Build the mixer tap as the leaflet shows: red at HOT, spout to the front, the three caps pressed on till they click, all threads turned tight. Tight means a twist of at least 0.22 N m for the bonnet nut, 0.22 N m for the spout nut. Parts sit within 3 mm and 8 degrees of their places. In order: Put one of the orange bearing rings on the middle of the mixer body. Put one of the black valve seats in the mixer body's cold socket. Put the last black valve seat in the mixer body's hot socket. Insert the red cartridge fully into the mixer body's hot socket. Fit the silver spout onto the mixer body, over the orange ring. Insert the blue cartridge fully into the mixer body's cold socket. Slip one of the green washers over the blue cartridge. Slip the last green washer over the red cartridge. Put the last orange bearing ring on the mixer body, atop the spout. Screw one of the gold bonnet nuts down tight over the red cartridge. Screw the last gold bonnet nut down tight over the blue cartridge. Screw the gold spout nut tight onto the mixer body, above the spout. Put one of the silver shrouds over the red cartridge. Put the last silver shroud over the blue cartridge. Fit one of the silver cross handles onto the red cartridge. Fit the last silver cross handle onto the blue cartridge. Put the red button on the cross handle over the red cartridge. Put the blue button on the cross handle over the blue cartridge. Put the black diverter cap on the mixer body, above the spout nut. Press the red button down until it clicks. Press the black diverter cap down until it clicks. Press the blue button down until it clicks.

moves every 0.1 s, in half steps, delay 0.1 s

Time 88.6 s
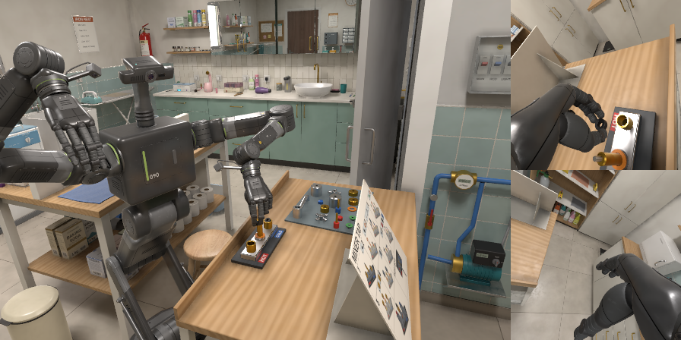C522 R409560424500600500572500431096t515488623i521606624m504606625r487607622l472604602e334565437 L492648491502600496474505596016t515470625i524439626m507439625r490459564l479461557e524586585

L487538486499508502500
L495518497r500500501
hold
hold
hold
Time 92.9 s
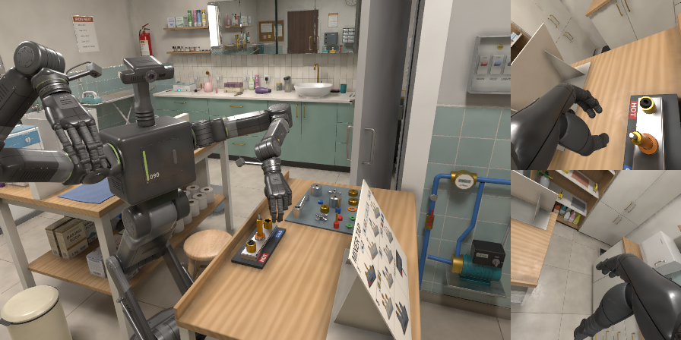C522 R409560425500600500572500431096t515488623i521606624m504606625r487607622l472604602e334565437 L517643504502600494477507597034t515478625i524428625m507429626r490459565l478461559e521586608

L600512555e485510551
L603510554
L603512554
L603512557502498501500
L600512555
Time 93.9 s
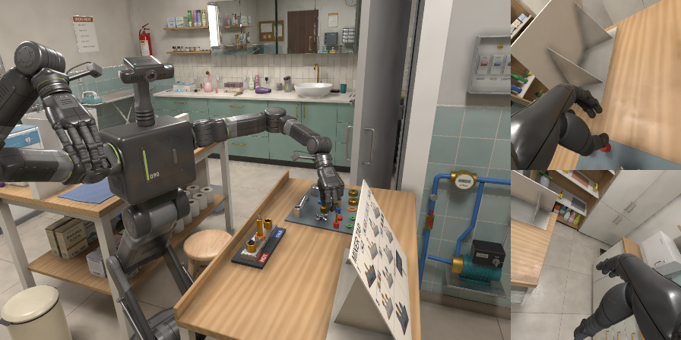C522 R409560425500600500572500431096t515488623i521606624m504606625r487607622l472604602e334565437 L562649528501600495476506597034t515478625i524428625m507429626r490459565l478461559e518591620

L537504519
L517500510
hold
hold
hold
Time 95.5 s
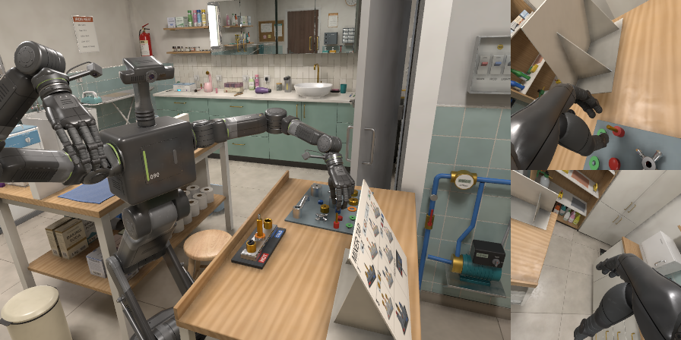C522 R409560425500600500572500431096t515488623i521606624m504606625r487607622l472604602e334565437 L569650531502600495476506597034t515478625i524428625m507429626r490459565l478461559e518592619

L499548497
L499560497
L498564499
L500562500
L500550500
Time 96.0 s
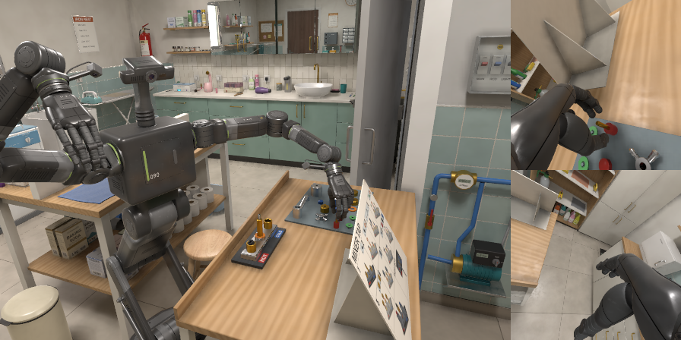C522 R409560425500600500572500431096t515488623i521606624m504606625r487607622l472604602e334565437 L569662531501600495476505597034t515478625i524428625m507429626r490459565l478461559e519596617

L500536500
L500518500500500500500
hold
L497500501
hold
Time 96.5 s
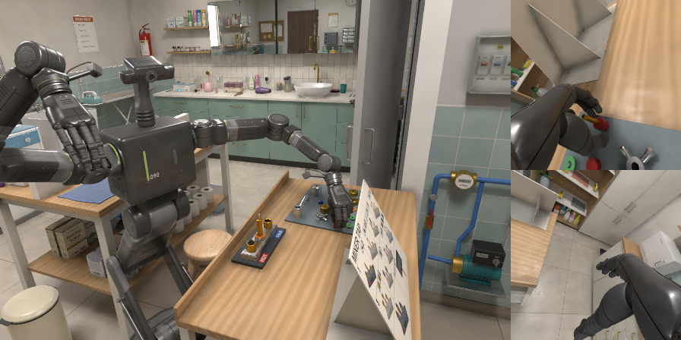C522 R409560425500600500572500431096t515488623i521606624m504606625r487607622l472604602e334565437 L569669531501600495476505597034t515478625i524428625m507429626r490459565l478461559e520598615

hold
Lt500492500i500505500m500506500
hold
Lt500493500i500505500m500506500
Lt500496500i500505500m500505500
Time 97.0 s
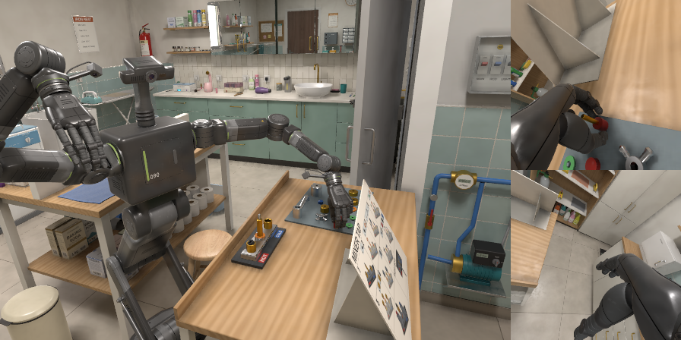C522 R409560425500600500572500431096t515488623i521606624m504606625r487607622l472604602e334565437 L569669531501600495476505597022t515471625i524433625m507434626r490459565l478461559e520598616

Li500501500m500501500
Lt500494498i500503499m500503499
L500490500t501489497i499504499m500505498r500500497l501500498
L500474500t500494498i500502499m500504498e498482503
L488456493t500494498i499503499m499504498r500500497l501500497e499478506
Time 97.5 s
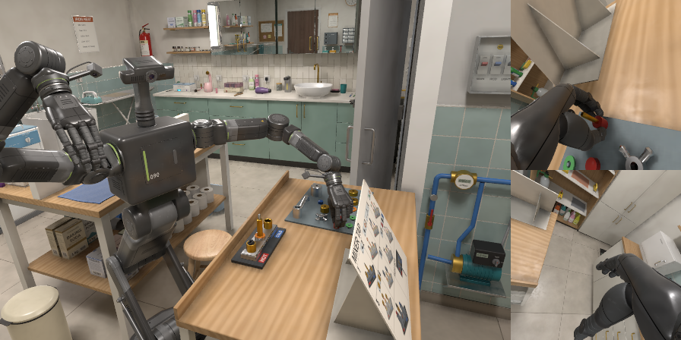C522 R409560425500600500572500431096t515488623i521606624m504606625r487607622l472604602e334565437 L569668531501600495476505597015t515467624i524436625m507437625r490459564l479461558e519598616

L463446481t500493498m499504498r500500497e495474513
L434448467l500500498e496476516
L411452454m500504499r500500497l500500498
L395464447t500491498i500504500l500499498
L389464444t500490497i500504499m500505498r500499497l501499498
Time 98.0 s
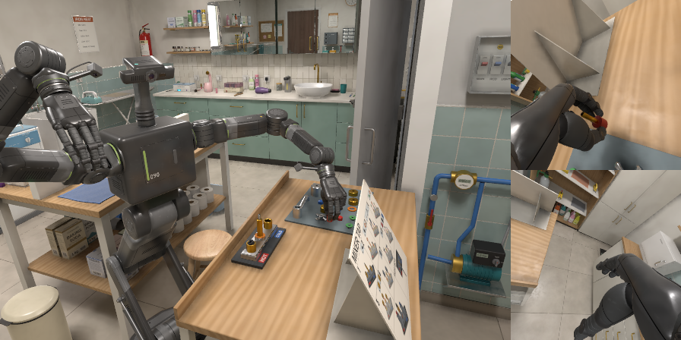C522 R409560425500600500572500431096t515488623i521606624m504606625r487607622l472604602e334566437 L554656523502600495476505597015t515466624i523436625m506437625r490459559l479460554e519592618

L389468444i500505499m500506498l500499498
L389470444t500492498i499504499m500505498r500499498l500499498
L390468442t500493498e511478465
L390468442i499503499r499499499l500499499e513478457
L392468443t500494498m500504499e514476448
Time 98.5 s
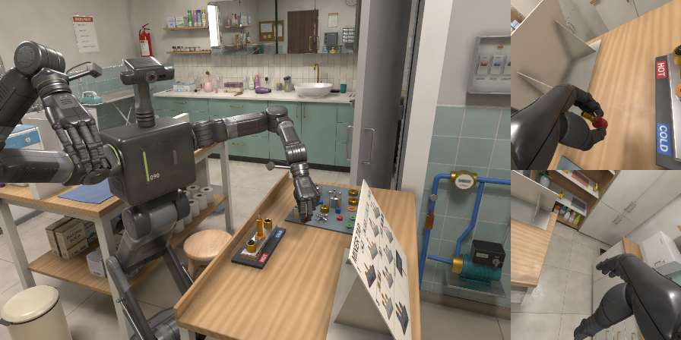C522 R409560425500600500572500431096t515488623i521606624m504606625r487607622l472604602e334565437 L528649509502600495477505597015t515467624i523437625m506437625r490458557l478459552e520587612

L391470445499502502500i500502499m500503499e513476441
L389468444e512478426
L389472444t500493498i500503499m500504498e511476421
L393486446t500491497i499504499m500505498e509488411
L401514451t500490497e507504407
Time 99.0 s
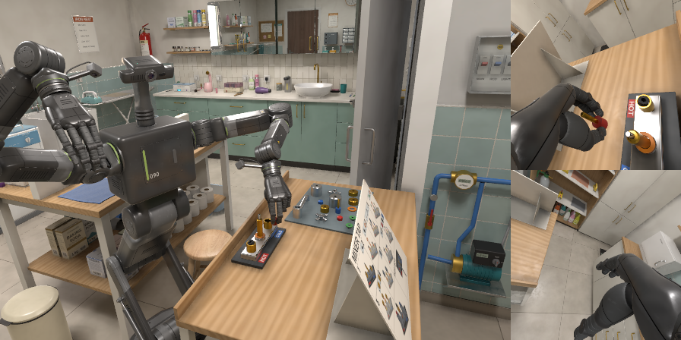C522 R409560424500600500572500431096t515488623i521606624m504606625r487607622l472604602e334565437 L502643496501600495478505597015t515467624i524437625m506437625r490458557l478458551e523582596

L420534459r500499499e505516418
L446546474
L473534487500500500500
L488518498
hold
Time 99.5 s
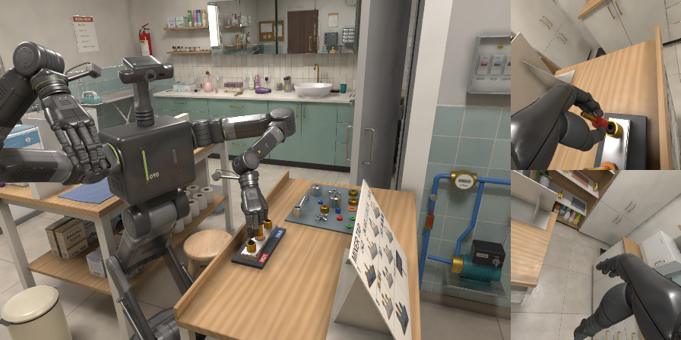C522 R409560424500600500572500431096t515488623i521606624m504606625r487607622l472604602e334565437 L490651489501600495477505597015t515466624i523437625m506437625r490457556l478458551e524586583

hold
L501498503
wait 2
L503498502
hold
L502498504
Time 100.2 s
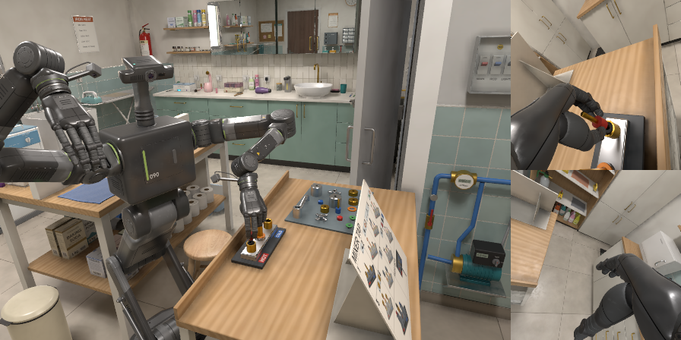C522 R409560424500600500572500431096t515488623i521606624m504606625r487607622l472604602e334565437 L490651490501600495478505597015t515466624i523437625m506437625r490457556l478458551e524586583

hold
hold
hold
L501502503498500503500
L501506505495500504500
L500512507494500506500
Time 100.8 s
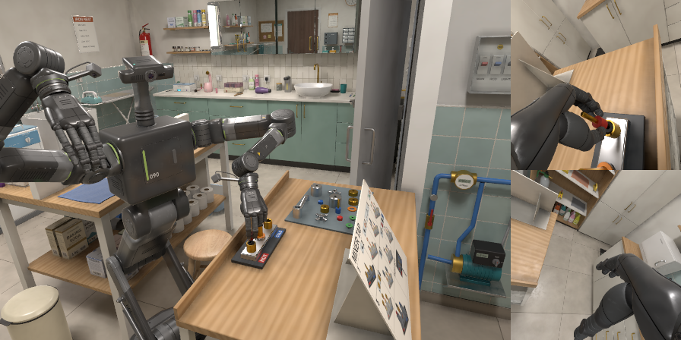C522 R409560424500600500572500431096t515488623i521606624m504606625r487607622l472604602e334565437 L490652490500600493477506597015t515466624i523437625m506437625r490457556l478458551e524587584

L500514507
L500514504498500503500
L499514502
L500514500
L502514501
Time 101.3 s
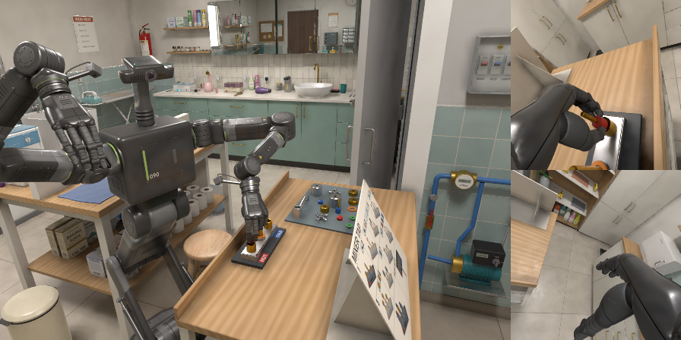C522 R409560424500600500572500431096t515488623i521606624m504606625r487607622l472604602e334565437 L490655490498600492477507597015t515466624i523437625m506437625r490457556l478458551e524590585

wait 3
Lt500496499i500503499m500503499
L501500503t500501500i500501500m500501500
Li500499500m500499500
Lt500501500i500498500m500498500
Lt500502500i500497500m500497500
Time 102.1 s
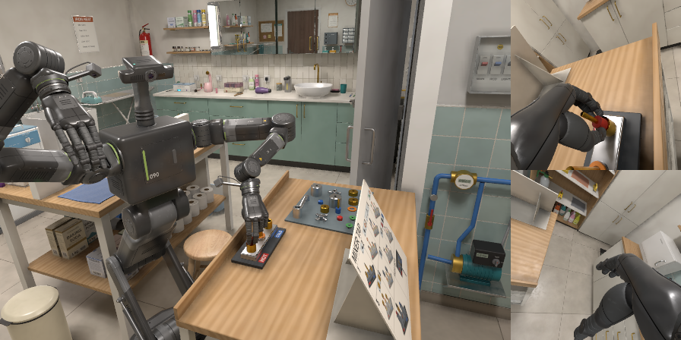C522 R409560424500600500572500431096t515488623i521606624m504606625r487607622l472604602e334565437 L490656490498600492477507597019t515468624i523435625m506435625r490457556l478458551e524591585

L501498503t500503500i500497500m500497500
L500490500501500498500
L500482500503500495500t500504500r500501504l501502502
L501478498504500493500r500501503l500501503
L500478500r500502507l501502506
L500484500502500497500t501502500r500500504
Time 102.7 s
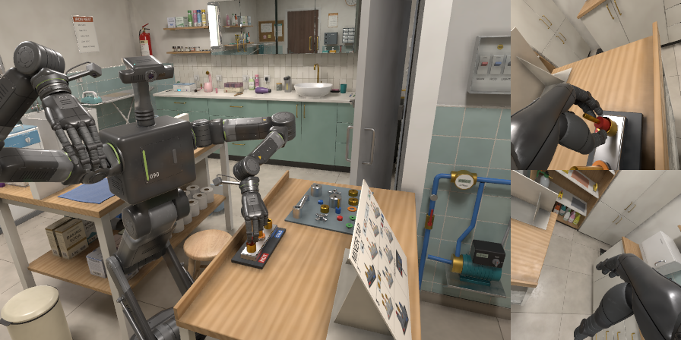C522 R409560424500600500572500431096t515488623i521606624m504606625r487607622l472604602e334565437 L490654490501600494477506597025t514473624i523433625m506433625r490458559l478460554e524588584

Lm500499500r500499504l500500503
Lr500500502l500500502
Ll500500502
Lr500501501
Lt500496500i500503500m500505500r500501502
hold
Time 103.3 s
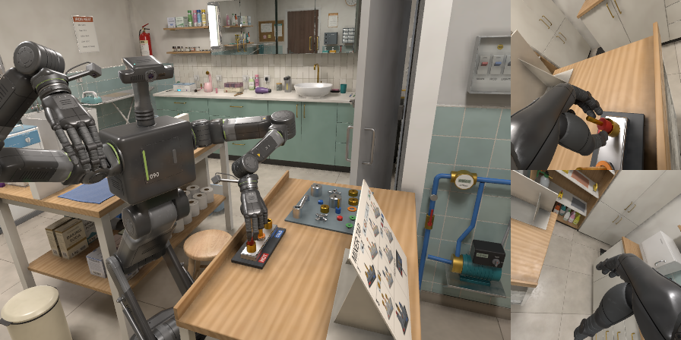C522 R409560424500600500572500431096t515488623i521606624m504606625r487607622l472604602e334565437 L490652490501600495477506597027t515474624i523433625m506432625r490459565l478461559e524588583

Li500503500m500505500
Lt500497500i500503500m500505500
Lt500497500i500503500m500505500
Li500504500m500505500
Lt500497500i500504500m500505500
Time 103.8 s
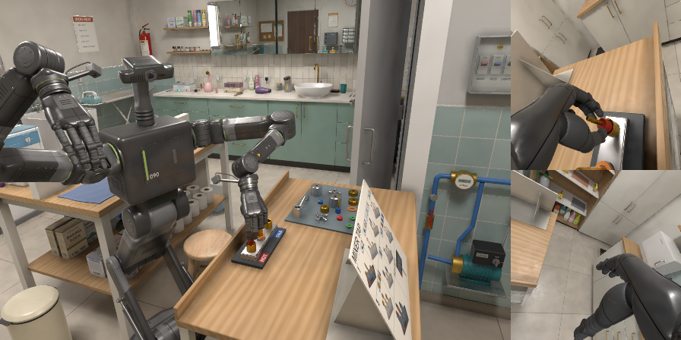C522 R409560424500600500572500431096t515488623i521606624m504606625r487607622l472604602e334565437 L490652490501600495477506597014t516468624i523438625m506441625r490460566l478461559e524588583

Lt499497500i500504500m500505500
Lt499497500i500504500m500505500
Lt500497500i500504500m500505500
Lt500496500i500504500
Li500504500m500499499
